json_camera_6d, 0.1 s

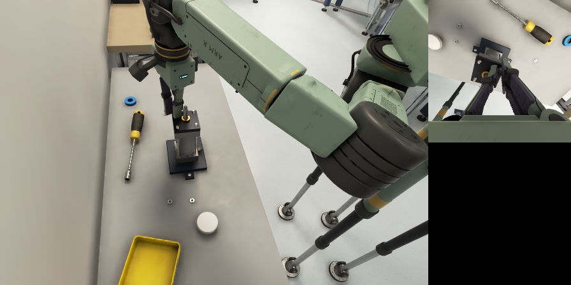R -90 -78 591, -9 62 78, -53 -69 49, 7. Base. Camera 584, 8 -62 -78
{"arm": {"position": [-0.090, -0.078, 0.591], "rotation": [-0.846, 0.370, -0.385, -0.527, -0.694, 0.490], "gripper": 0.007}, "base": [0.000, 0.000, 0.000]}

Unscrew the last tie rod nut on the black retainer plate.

{"arm": {"position": [-0.089, -0.079, 0.592], "rotation": [-0.476, 0.667, -0.573, -0.876, -0.420, 0.238], "gripper": 0.007}, "base": [0.000, 0.000, 0.000]}
